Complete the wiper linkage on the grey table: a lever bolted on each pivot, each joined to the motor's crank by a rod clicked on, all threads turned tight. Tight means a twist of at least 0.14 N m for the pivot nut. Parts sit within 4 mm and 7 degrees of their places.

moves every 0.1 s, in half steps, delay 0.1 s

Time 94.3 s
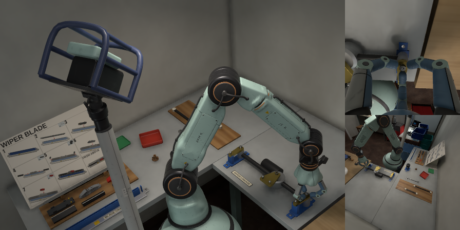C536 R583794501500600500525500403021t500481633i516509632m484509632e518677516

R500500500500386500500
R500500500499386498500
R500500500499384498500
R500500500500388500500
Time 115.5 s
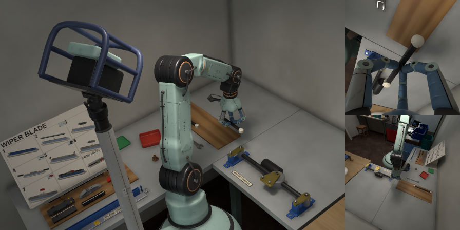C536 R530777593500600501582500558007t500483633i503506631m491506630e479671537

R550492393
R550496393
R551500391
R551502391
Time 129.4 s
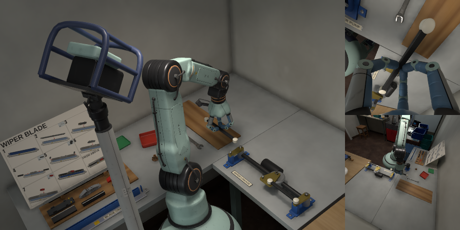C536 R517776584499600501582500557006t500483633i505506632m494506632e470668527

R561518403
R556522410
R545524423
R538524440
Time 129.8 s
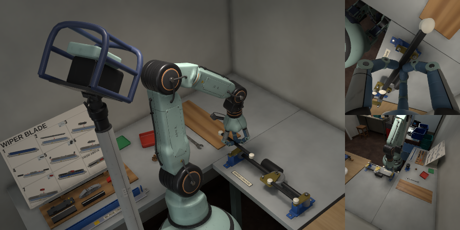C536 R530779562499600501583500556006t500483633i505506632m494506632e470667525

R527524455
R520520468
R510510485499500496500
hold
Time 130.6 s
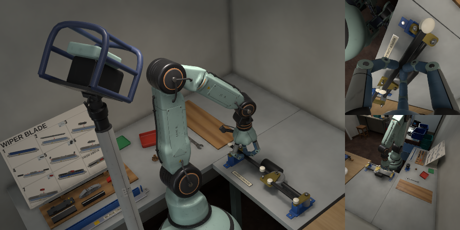C536 R536785551501600501583498556006t500483633i505506632m495506632e473667526

R500524492
R499522498
R500518500500498500500
R500514500
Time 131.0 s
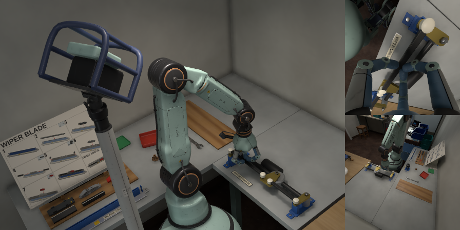C536 R536790548503600502583496556006t500483633i505506632m495506632e474667527

R500512500
R500512500
R500516500
R499520498
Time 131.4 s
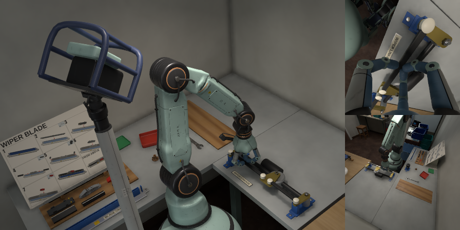C536 R536791548503600503582496557006t500483633i505506632m495506632e476668527

R499524498
hold
hold
R499512498
R499504498
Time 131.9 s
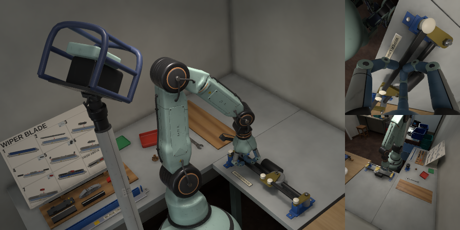C536 R536792548503600503582496557006t500483632i505506632m495506632e476668528

R499498498
R499494498
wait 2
Rt500516489i482487481m518487481
Rt500506496i493495494m507495494
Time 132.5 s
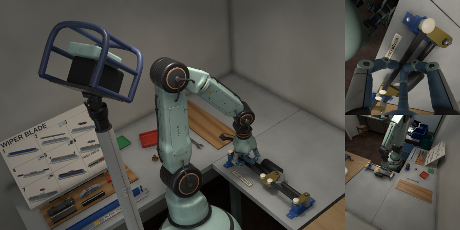C536 R536792548503600503582496557006t500483633i505506633m495506632e476668527

Rt500499500i501500500m499500500
Rt500497500i503501500m497501500
R500498500t500495500i504502500m496502500
Rt500488501i512506499m488506500
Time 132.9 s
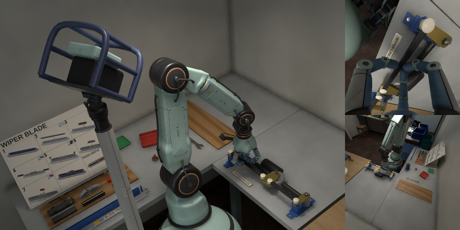C536 R536791548503600503582496557010t500481633i507507633m493507633e475668527

Rt500494500i512505500m488505500
Rt500500499i509503500m490503500
hold
Ri502500500
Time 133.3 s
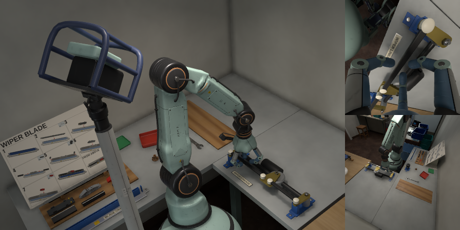C536 R536791548503600503582496557030t500475633i519512633m481512633e475668527

Rt500501500
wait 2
R500484500
R500466500
R500452500
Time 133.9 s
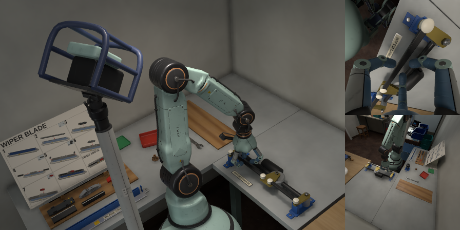C536 R536790548503600503582496557030t500477633i520512633m480512633e474667527

R500442500
R500428500
R500420500
R500424500
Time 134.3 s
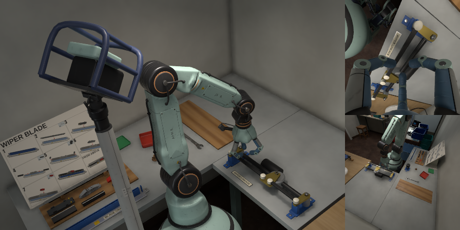C536 R536777548504600503582495557030t500477633i520512633m480512633e465667522

R500432500
R500444500
R500458500
R502478499
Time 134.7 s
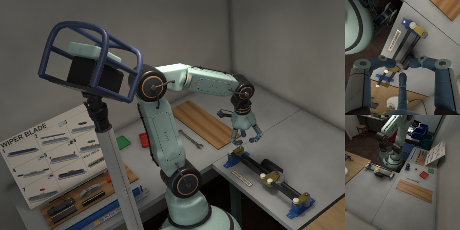C536 R536761548504600503582495557030t500477633i520512633m480512633e458667518

R500494500
hold
hold
hold
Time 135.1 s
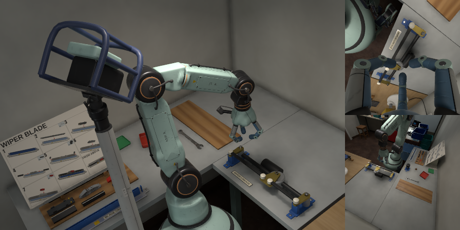C536 R536758548503600503582496557030t500477633i520512633m480512633e457667518

hold
hold
hold
hold
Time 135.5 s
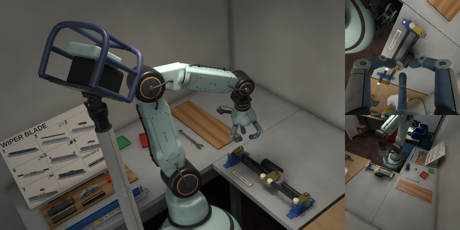C536 R536759548503600503582496557030t500477633i520512633m480512633e457667518

hold
hold
hold
hold
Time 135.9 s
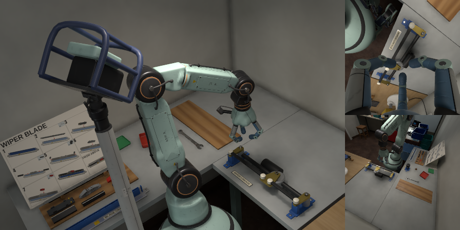C536 R536759548503600503582496557030t500477633i520512633m480512633e457667518

done
